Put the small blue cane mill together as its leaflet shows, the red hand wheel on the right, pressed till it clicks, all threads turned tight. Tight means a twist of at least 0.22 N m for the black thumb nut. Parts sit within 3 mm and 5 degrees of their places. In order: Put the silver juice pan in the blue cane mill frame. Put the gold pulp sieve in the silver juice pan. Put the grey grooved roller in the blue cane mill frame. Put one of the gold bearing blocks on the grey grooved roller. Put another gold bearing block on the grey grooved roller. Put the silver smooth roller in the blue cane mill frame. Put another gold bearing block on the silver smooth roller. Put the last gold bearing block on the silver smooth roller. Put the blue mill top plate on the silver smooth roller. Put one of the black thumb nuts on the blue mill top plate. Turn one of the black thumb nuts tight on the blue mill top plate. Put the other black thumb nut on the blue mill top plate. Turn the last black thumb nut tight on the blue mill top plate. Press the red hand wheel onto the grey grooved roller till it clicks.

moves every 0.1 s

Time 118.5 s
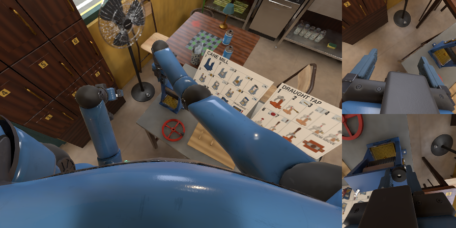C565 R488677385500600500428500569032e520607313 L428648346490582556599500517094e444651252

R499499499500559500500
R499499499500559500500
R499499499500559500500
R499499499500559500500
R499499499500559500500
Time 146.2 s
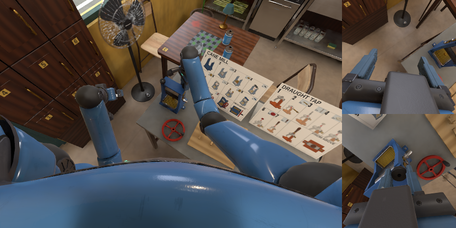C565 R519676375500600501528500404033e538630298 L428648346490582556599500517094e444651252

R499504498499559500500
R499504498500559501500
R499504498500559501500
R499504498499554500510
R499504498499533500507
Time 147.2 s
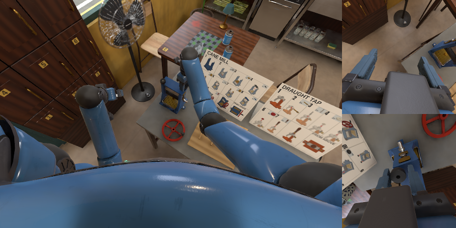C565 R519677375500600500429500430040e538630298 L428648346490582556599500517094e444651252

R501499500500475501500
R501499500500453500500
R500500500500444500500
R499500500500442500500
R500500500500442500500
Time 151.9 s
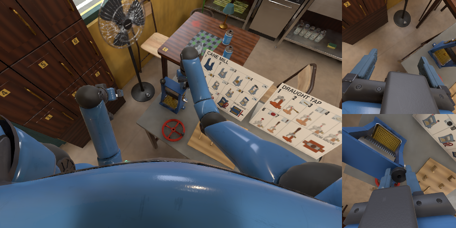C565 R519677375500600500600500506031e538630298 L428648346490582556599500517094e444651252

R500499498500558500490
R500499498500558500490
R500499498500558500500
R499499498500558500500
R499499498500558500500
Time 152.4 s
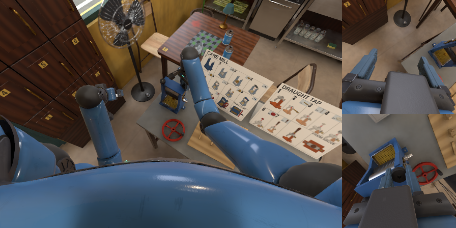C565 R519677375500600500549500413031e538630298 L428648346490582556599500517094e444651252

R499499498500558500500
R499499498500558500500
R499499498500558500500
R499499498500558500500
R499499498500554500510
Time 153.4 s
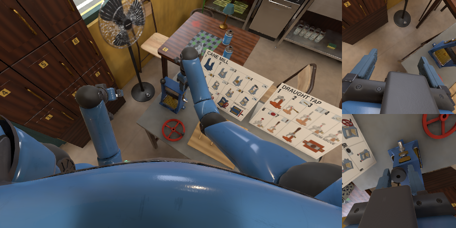C565 R519677375500600500434500425040e538630298 L428648346490582556599500517094e444651252

R500500500500453500500
R500500500500444500500
R500500500500442500500
R500499500500442500500
R500499500500442500500
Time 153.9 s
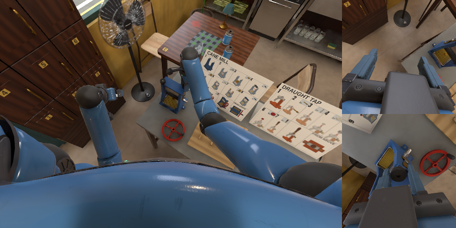C565 R519677375500600500535500406040e538630298 L428648346490582556599500517094e444651252

R500500500500442500500
R500500500500442500500
R500500500500442500500
R500499500500442500500
R500499500500442500500
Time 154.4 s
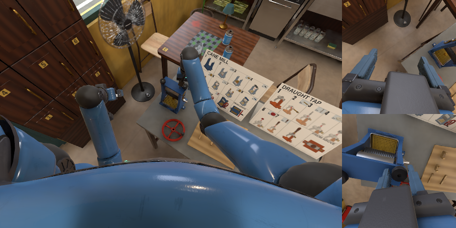C565 R519677375500600500600500492040e538630298 L428648346490582556599500517094e444651252

R500500500500442500500
R501500499500442500500
R501500499500443500500
R500500500500442500500
R500500500500442500500
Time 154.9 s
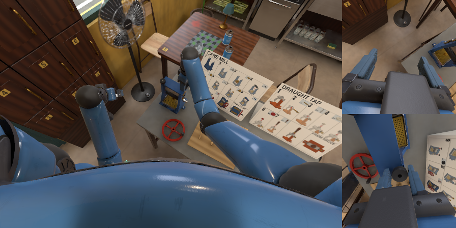C565 R519677375499600500551501586040e538630298 L428648346490582556599500517094e444651252

R500499500500442500500
R500499500500442500500
R500500500501442500500
R500500499501442500500
R500500499500442500500
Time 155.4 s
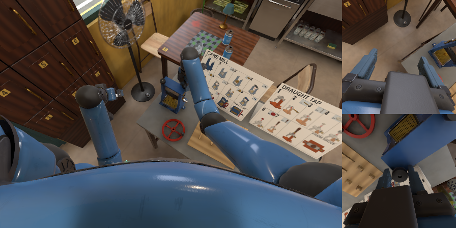C565 R519677375500600500445500583040e538630298 L428648346490582556599500517094e444651252

R500500500500442500500
R500499500500442500500
R500499500500447500500
R500500500500467500500
R500500500500489500485
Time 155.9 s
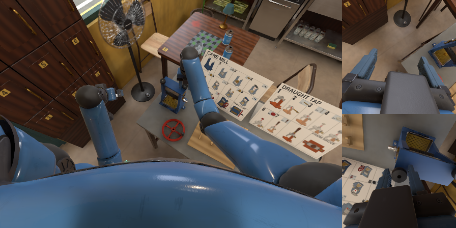C565 R519677375500600500401500513040e538630298 L428648346490582556599500517094e444651252

hold
hold
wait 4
R500500499500500500490
hold
hold
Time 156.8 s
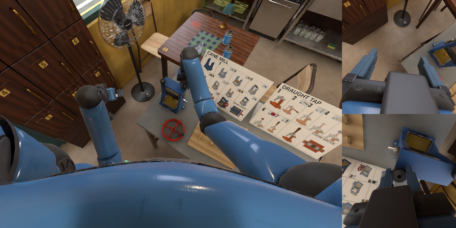C565 R520677375500600500401500513032e538630298 L428648346490582556599500517094e444651252

R500500499500525500500
R500500499500550500500
R500500499500557500500
R500500499500557500500
R500500499500558500500
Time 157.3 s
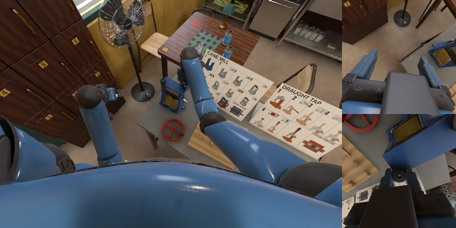C565 R519677375500600500451500587032e538630298 L428648346490582556599500517094e444651252

R500500499500558500500
R500500499500558500500
R501500499500558500500
R501499498500558500500
R500499498500558500500
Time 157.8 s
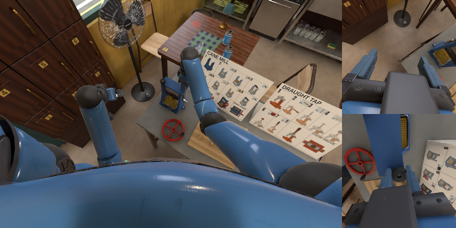C565 R520677375500600500558500582031e538630297 L428649346490582556599500517094e444651252

R500499498499558500500
R500499498499558500500
R500499498500558500500
R500499498500558500500
R500499498499558500500
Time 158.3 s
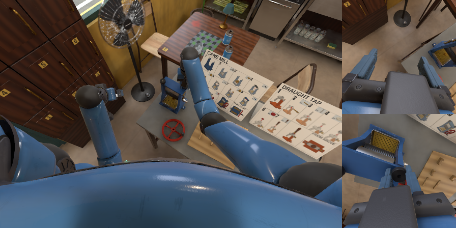C565 R520677375500600500599500483031e538630297 L428648346490582556599500517094e444651252

R500499498499558500500
R499499498500558500500
R499499498500558500500
R499499498499558500500
R499499498499558500500
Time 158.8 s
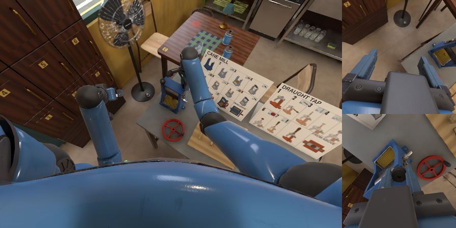C565 R519677375500600500528500404031e538630298 L428648346490582556599500517094e444651252

R499499498500558500500
R499499498500558500500
R499499498500558500500
R499499498500554500510
R499499498500533500509
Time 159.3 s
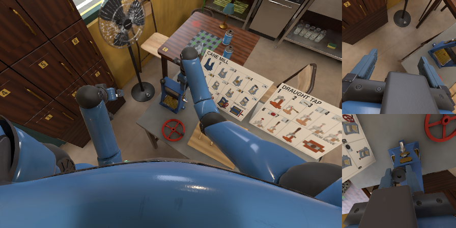C565 R520677375500600500431500428031e538630298 L428648346490582556599500517094e444651252

R499499499500511500500
hold
R500499499500496500500
R500499500500475501500
R500500500500453501500
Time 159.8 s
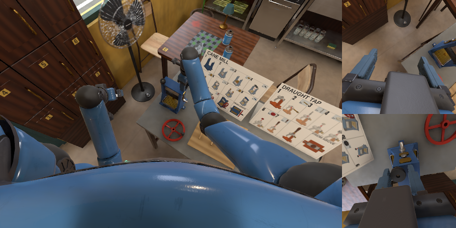C565 R519677375500600500449500414040e538630298 L428648346490582556599500517094e444651252

R501500500500443500500
R500500500500442500500
R500499500500442500500
R500499500500442500500
R500499500500442500500
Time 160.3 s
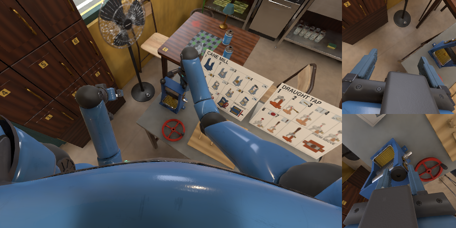C565 R519677375500600500545500411040e538630298 L428648346490582556599500517094e444651252

R500500500500442500500
R500500500500442500500
R500500499500442500500
R500500499500442500500
R500500500500442500500
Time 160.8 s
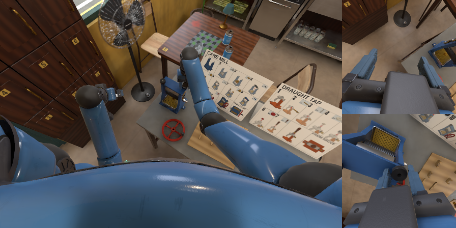C565 R519677375500600500599500514040e538630298 L428648346490582556599500517094e444651252

R500499500500442500500
R500499500500442500500
R500500500500442500500
R500500500500442500500
R500500500500442500500
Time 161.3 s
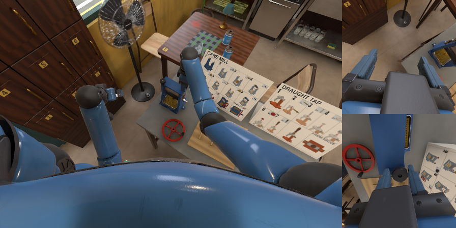C565 R519677375500600500530500595040e538630298 L428648346490582556599500517094e444651252

R500500500500443500500
R500499500500443500500
R500499499500442500500
R500500499500442500500
R500500500500442500500
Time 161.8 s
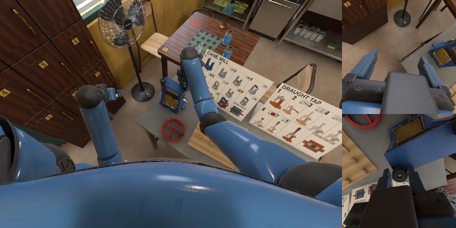C565 R519677375500600500436500577040e538630298 L428648346490582556599500517094e444651252

R500500500500442500500
R500500500500446500500
R500500500500467500500
R500499500500489500485
hold
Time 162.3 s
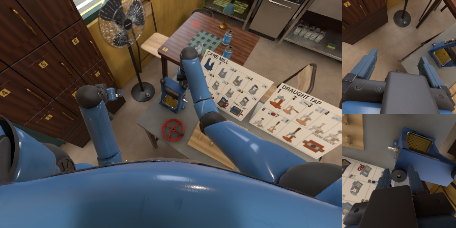C565 R519677375500600500401500513040e538630298 L428648346490582556599500517094e444651252

hold
hold
hold
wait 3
R500500500500500501490
R500500500500504501500
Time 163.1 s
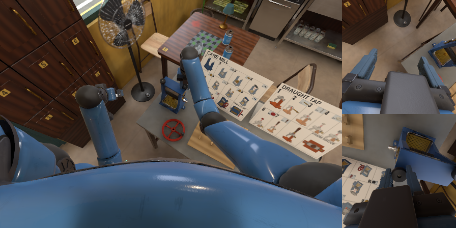C565 R519677375500600499401500514032e538630298 L428648346490582556599500517094e444651252

R500500500500525500500
R500500500501547500500
R500500500501556500500
R500500499500558500500
R500500499500558500500
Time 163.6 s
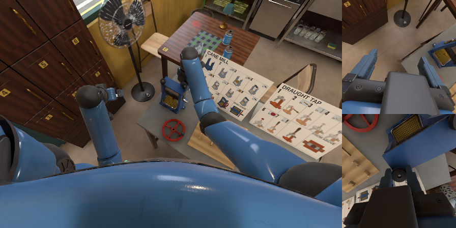C565 R519677375500600500442500582032e538630298 L428648346490582556599500517094e444651252

R500500499500558500500
R500499499500558500500
R501499499500558500500
R501499498500558500500
R501499498500558500500
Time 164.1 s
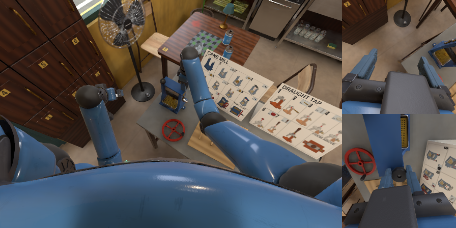C565 R519677375500600500558500582032e538630298 L428649345490582556599500517094e444651252

R501499498500558500500
R500499498500558500500
R500499497500558500500
R500499497499558500500
R500499498499558500500
